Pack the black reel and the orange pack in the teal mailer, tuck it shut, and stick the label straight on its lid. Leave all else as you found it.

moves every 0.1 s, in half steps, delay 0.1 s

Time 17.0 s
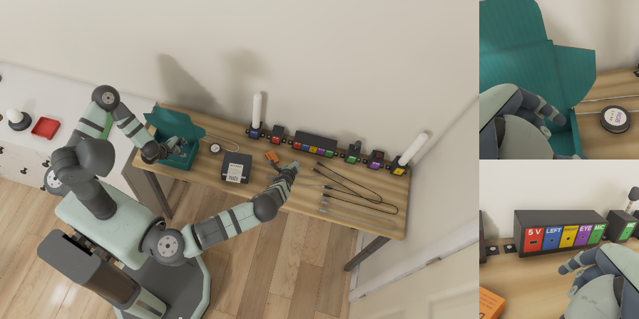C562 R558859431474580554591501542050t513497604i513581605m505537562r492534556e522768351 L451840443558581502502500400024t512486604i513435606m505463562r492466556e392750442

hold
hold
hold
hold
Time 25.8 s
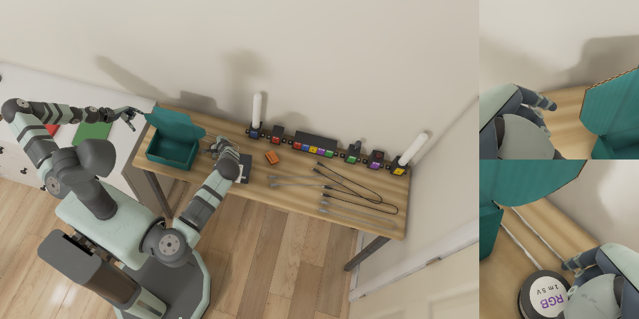C562 R476869461466594505516501599060t513490603i513589604m505537562r492534556e492773386 L392840480572565475479486403060t513510603i513411604m505463562r492466556e316756433

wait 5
R498498496
hold
R500498498
hold
hold
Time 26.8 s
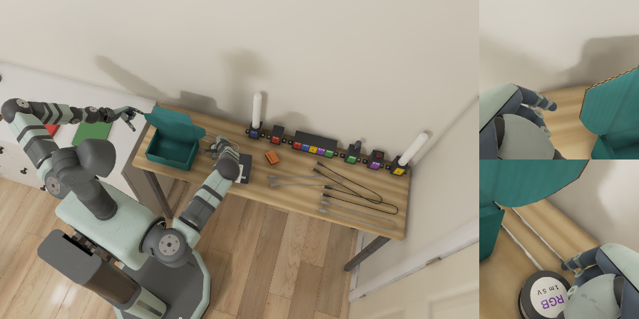C562 R476869461466594505516501599060t513490603i513589604m505537562r492534556e492773386 L392840480572565475479486403060t513510603i513411604m505463562r492466556e316756433

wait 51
Rt500502501i500498501
Rt500505501i500495501
Rt500509501i500491501
Rt500511501i500490501
Rt500509500i500490500
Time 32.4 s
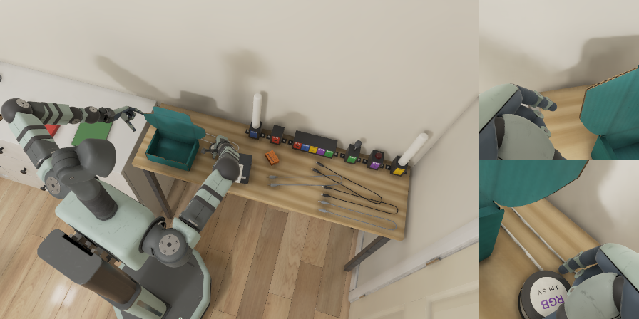C562 R476869461466594505516501599048t513497604i513579605m505537562r492534556e492773386 L392840480572565475479486403060t513510603i513411604m505463562r492466556e316756433

Ri500490500
Rt500503499i500490500
Rt500503498i500495500
Rt500507500i500495500
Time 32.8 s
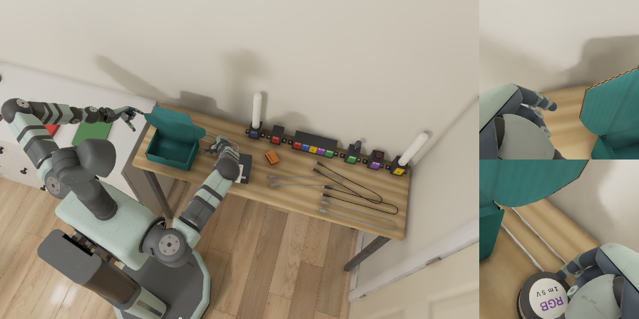C562 R476869461466594505516501599036t513504605i513569605m505537562r492534556e492773386 L392840480572565475479486403060t513510603i513411604m505463562r492466556e316756433

Rt500501500i500497500
Rt500504500i501493499m500500498r500500498
Rt500508500i501488499m500500497
R500492496t501510500r500500497
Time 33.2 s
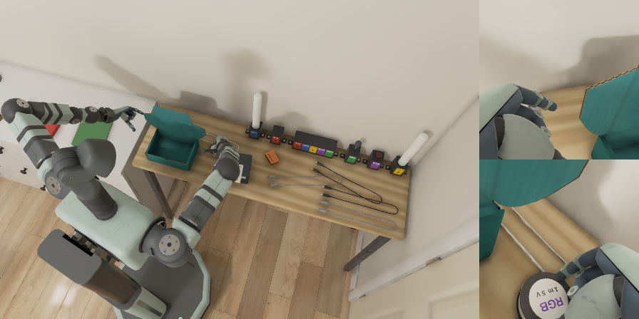C562 R476869461466594505516501599034t513505605i513566605m505537561r492534554e492773386 L392840480572565475479486403060t513510603i513411604m505463562r492466556e316756433

R500476496t501513500i501488499m500500497
R498456494500502498500t501514499r500500498
R495436484500508498500m500500497r500500498
R488426465498518498500t500512499r500500498
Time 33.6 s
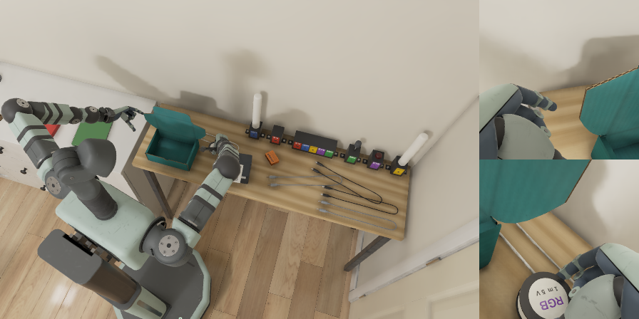C562 R475862460467594506519500598032t513506605i513566606m505537557r492534551e492764384 L392840480572565475479486403060t513510603i513411604m505463562r492466556e316756433

R480428435498528498500
R463436416500532500500i500487498m500500498r500500498
R430450430502530502500e483436485
R400466458502526504500e451464513
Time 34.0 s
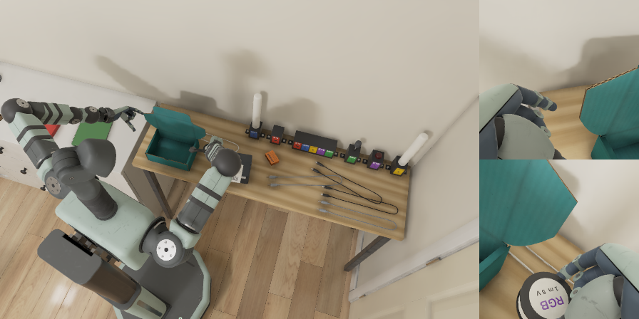C562 R464847446469594514541500591033t513506604i512566605m505537555r492534549e491746379 L392840480572565475479486403060t513510603i513411604m505463562r492466556e316756433

R382482493500522504500i502488498m500501498r500501498e422486538
R377492519500520502500e405506549
R376500533500518500500e399526550
R380504535500516500500e417550545
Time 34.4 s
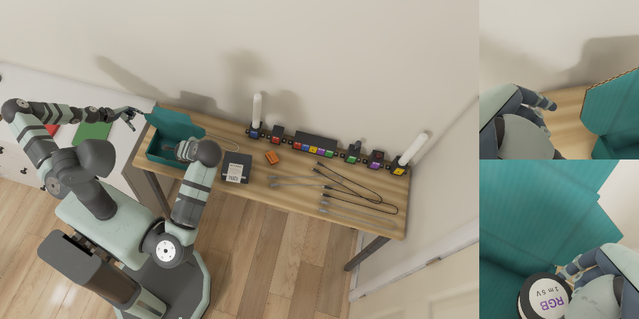C562 R439845451471594518553500585033t513506604i513565605m505538553r492535547e473746388 L392840480572565475480486403060t513510603i513411604m505463562r492466556e316756434

R386508534500514500500r500501500e434574540
R398508530500512500500e444578531
R418506525500510500500e448576525
R441504519500506498500e459556514
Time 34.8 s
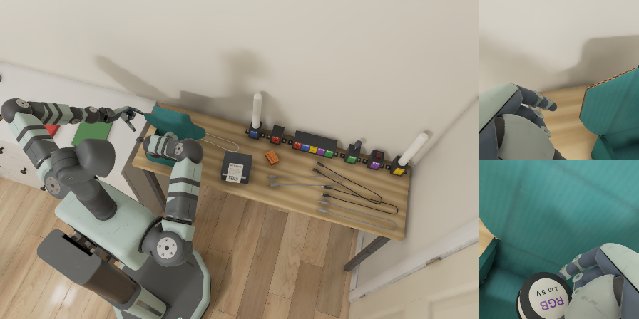C562 R420847457472594520559501581033t513506604i513565605m505538553r492536547e461761395 L392840480572565475479486403060t513510603i513411604m505463562r492466556e316756434

R469502508e478534507
Re490512503
hold
hold
